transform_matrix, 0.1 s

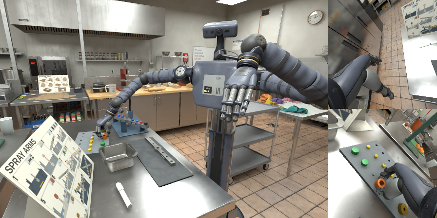R 490 -539 937, -1 1 -100, 96 -29 -1, 22, tips 15 28 124, 24 65 126, 7 64 125, -9 40 61, -21 39 55. L 563 237 1246, 0 0 -100, -100 0 0, 96, tips 15 12 123, 21 -106 124, 4 -106 125, -13 -107 122, -28 -104 102. Base. Camera 1100 383 1392, -77 -58 -26, -60 80 1
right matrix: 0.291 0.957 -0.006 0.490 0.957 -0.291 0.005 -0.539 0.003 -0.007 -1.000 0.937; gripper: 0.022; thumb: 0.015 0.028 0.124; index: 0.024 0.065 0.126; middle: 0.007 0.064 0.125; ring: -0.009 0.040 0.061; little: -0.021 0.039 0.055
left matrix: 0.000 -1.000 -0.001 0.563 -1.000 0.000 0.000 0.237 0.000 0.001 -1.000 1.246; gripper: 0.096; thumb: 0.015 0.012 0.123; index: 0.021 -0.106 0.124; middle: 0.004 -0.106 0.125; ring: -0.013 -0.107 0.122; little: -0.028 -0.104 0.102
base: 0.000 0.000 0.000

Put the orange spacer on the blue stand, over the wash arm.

right matrix: 0.291 0.957 -0.007 0.490 0.957 -0.291 0.005 -0.540 0.003 -0.008 -1.000 0.937; gripper: 0.007; thumb: 0.016 0.038 0.122; index: 0.023 0.058 0.124; middle: 0.006 0.059 0.123; ring: -0.009 0.040 0.059; little: -0.021 0.040 0.053
